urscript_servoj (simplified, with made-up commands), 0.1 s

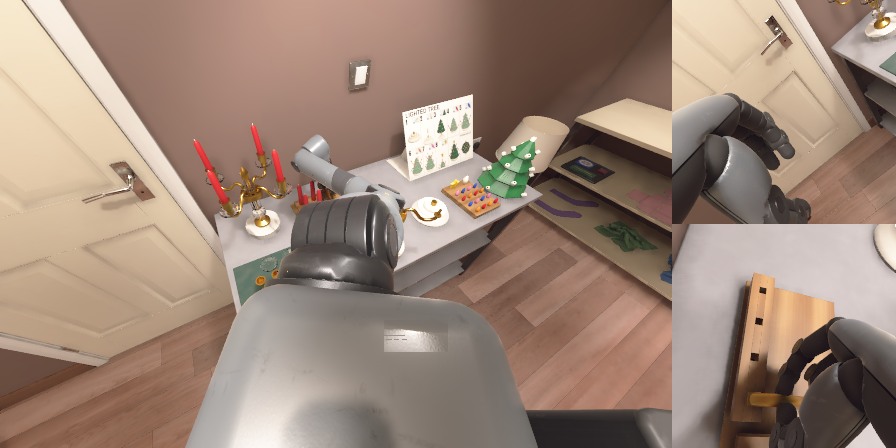R joints -23 49 33 72 39 -89 132, 173 -781 63, 38 -5 -92, -91 -17 -37, 0, tips 16 33 107, 24 52 108, 6 45 64, -13 42 57. L joints 62 75 -39 125 98 -67 4, 509 102 410, 2 -1 -100, -48 88 -1, 39, tips 17 -19 124, 26 -75 125, 6 -75 125, -13 -40 67. Torso joints 719. Base. Head -84 50. Camera 58 -77 689, 7 -64 -77, -99 -10 0
right: servoj([-0.3986, 0.8637, 0.5687, 1.2612, 0.6736, -1.5603, 2.3090])
right: rq_move(255)
right: set_thumb([0.016, 0.033, 0.107])
right: set_index([0.024, 0.052, 0.108])
right: set_middle([0.006, 0.045, 0.064])
right: set_ring([-0.013, 0.042, 0.057])
left: servoj([1.0829, 1.3028, -0.6721, 2.1838, 1.7186, -1.1778, 0.0689])
left: rq_move(150)
left: set_thumb([0.017, -0.019, 0.124])
left: set_index([0.026, -0.075, 0.125])
left: set_middle([0.006, -0.075, 0.125])
left: set_ring([-0.013, -0.040, 0.067])
set_torso([0.719])
set_base([0.000, 0.000, 0.0000])
set_head([-1.4662, 0.8733])

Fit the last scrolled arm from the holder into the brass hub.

right: servoj([-0.4349, 0.8753, 0.6081, 1.3144, 0.6950, -1.5964, 2.2607])
right: set_thumb([0.021, 0.052, 0.097])
right: set_index([0.023, 0.034, 0.096])
right: set_middle([0.006, 0.045, 0.063])
left: servoj([1.0823, 1.3039, -0.6714, 2.1849, 1.7190, -1.1772, 0.0689])
left: set_ring([-0.013, -0.041, 0.067])
set_base([0.000, 0.000, -0.0002])
